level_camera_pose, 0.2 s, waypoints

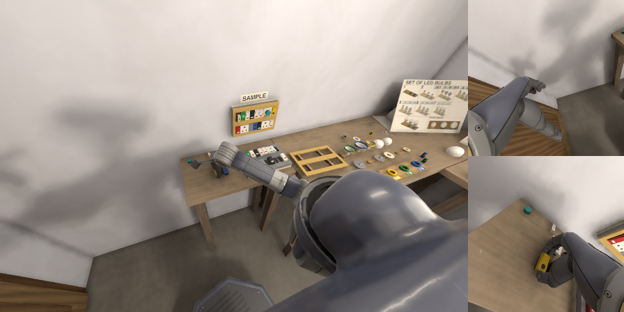R -77 559 465, 0 100 0, -34 0 94, 39, tips 15 19 124, 24 73 125, 6 73 125, -10 40 63, -21 39 57. L -467 272 30, 0 100 0, 57 0 -82, 96, tips 15 12 123, 21 -106 124, 4 -106 125, -13 -107 122, -28 -104 102. Base. Head -35 45. Camera 586, 0 70 71, 100 0 0
R481640366500600500466500594039t500500500i500500500m500500500r500500500l500500500 L383568257500600500557500418096t500500500i500500500m500500500r500500500l500500500 B500500500 E500500

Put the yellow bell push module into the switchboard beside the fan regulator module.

R480640366499600500466500594025t501517496i499490498m500491497r500500495l500501496
